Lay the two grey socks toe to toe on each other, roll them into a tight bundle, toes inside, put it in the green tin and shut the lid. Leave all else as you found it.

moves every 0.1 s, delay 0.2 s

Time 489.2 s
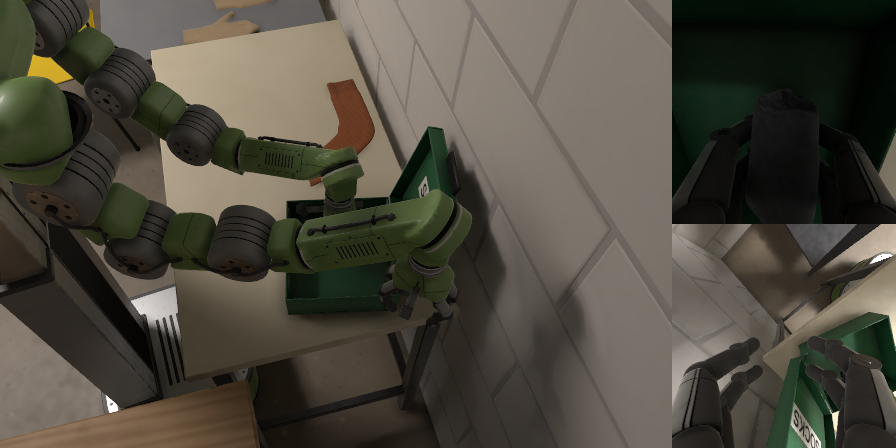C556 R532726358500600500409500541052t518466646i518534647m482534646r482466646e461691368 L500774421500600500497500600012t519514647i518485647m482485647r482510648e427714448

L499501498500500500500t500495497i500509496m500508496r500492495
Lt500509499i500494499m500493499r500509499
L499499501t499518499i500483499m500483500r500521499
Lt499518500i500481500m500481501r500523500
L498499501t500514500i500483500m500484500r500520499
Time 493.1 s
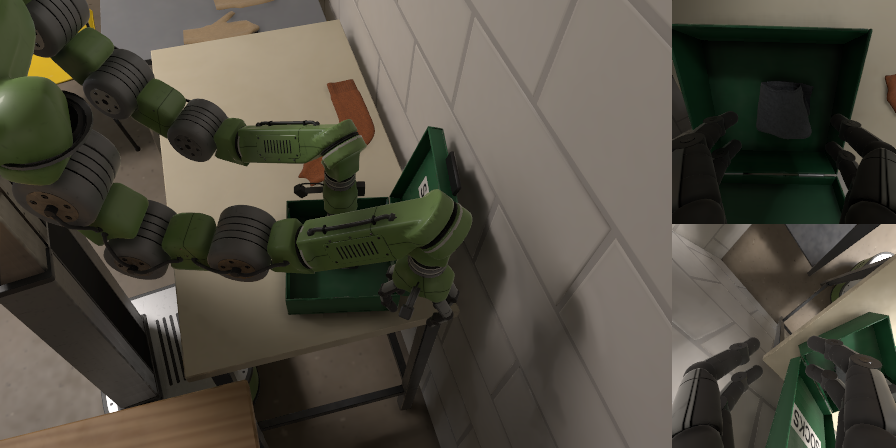C556 R532726358500600500409500541052t518466646i518534647m482534646r482466646e461690368 L500753419500600500497500600104t518560646i518440647m482440647r482560647e429708446

L506485498500500489500
L512470496501500478500
L515462495501500472500
L514463496502500472500
L515463496501500472500
L516464495501500472500
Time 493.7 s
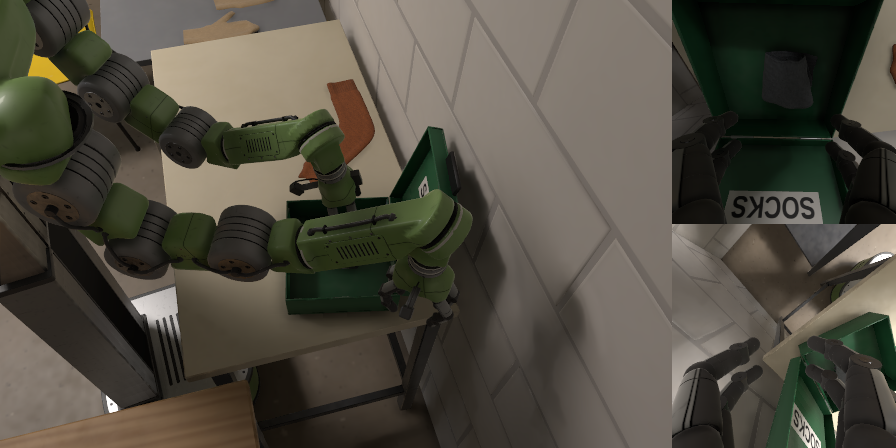C556 R532726358500600500409500541052t518466646i518534647m482534646r482466646e461690368 L506742418529596501497500600104t518560646i518440647m482440647r482560647e424713445

L517465496501500472500
L517466496502500472500
L517468498502500471500
L516469499501500471500
L516470501501500471500
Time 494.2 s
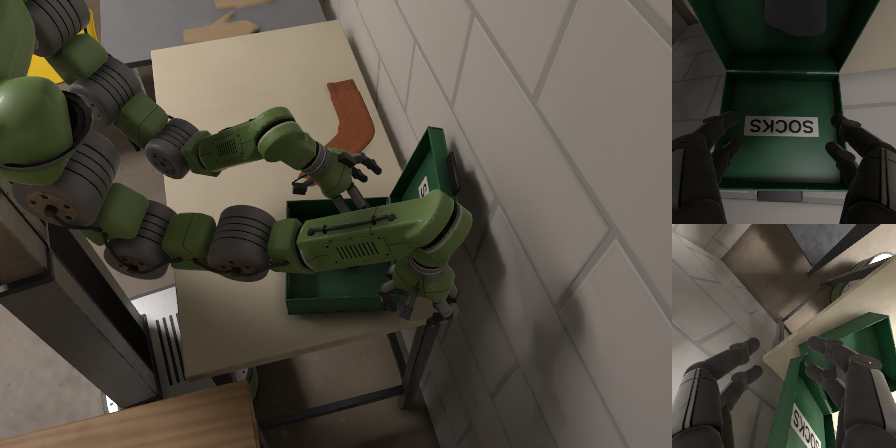C556 R532726358500600500409500541052t518466646i518534647m482534646r482466646e461690368 L516724415570571502497500600104t518560646i518440647m482440647r482560647e415720444

L517471502501500471500
L519474502501500472500
L520478501501500474500
L522483501501500477500
L523488502501500481500
